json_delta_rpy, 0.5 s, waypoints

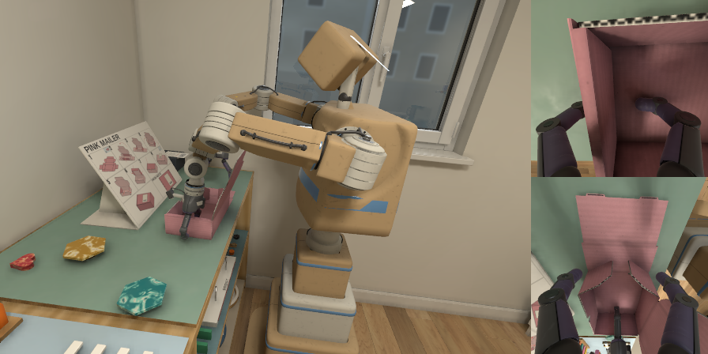R 441 -162 88, 1 25 -97, -100 2 0, 111, tips 0 -64 146, 0 63 147. L 451 100 14, 9 4 -99, -3 -100 -5, 42, tips 0 29 130, 0 -30 131. Base. Camera 181 822 530, 5 -93 -37, -99 -9 8

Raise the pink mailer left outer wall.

{"right": {"position": {"x": 0.4, "y": 11.0, "z": -48.0}, "rotation": {"roll": 0.1, "pitch": -0.1, "yaw": -0.1}, "grip": 0.63, "thumb": {"thumb_x": 0.0, "thumb_y": 12.6, "thumb_z": -0.9}, "index": {"index_x": 0.0, "index_y": -20.5, "index_z": -2.0}}, "left": {"position": {"x": -0.4, "y": 2.0, "z": -9.3}, "rotation": {"roll": 1.4, "pitch": 0.3, "yaw": 0.3}, "grip": 0.43, "thumb": {"thumb_x": 0.0, "thumb_y": 10.9, "thumb_z": 7.0}, "index": {"index_x": 0.0, "index_y": -0.1, "index_z": -0.1}}, "base": {"forward": 0.1, "left": -0.3, "turn_left": 0.0}}
